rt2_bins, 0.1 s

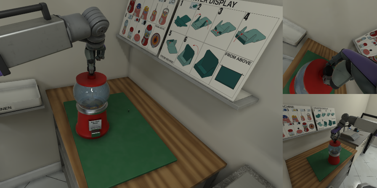R 703 -77 333, 0 0 -100, 71 71 0, 26, tips 15 24 122, 24 65 123, 6 66 123, -8 29 64, -17 31 57. Base. Camera 203 -587 646, 76 40 -51, 53 -84 12

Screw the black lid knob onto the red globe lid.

0 128 128 128 128 128 128 223 128 128 128 128 128 128 128 128 128 128 128 128 128 128 128 128 128 128
